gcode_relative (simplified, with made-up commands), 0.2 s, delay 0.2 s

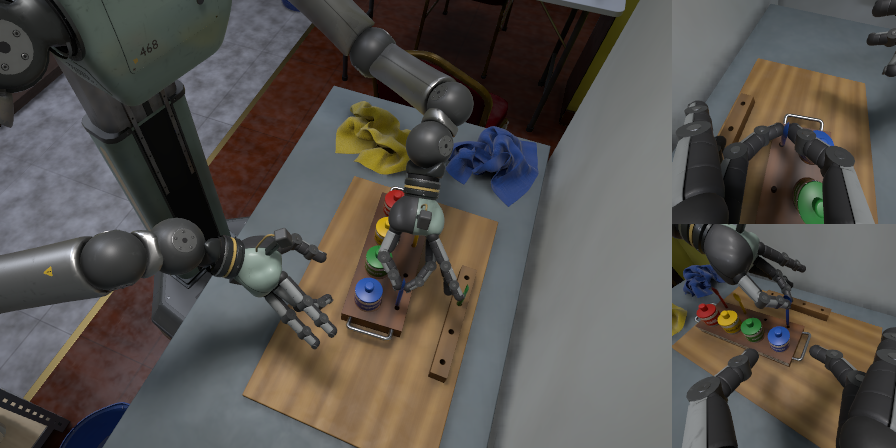R 526 -130 998, 60 57 -57, 70 -72 1, 59, tips 0 -39 145, 23 103 129, 0 38 147, -23 102 129. L 634 -35 958, 32 -70 -64, -91 -42 1, 0, tips 0 11 145, 23 -88 140, 0 -7 146, -23 -78 145. Base. Camera 751 -401 1664, -33 46 -83, 81 59 1

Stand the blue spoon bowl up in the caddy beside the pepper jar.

T1 G91 G1 X0.0 Y0.0 Z0.0 A0.0 B0.0 C0.0 S59.6
T2 G91 G1 X0.1 Y0.1 Z-8.8 A0.0 B0.0 C0.0 S0.0
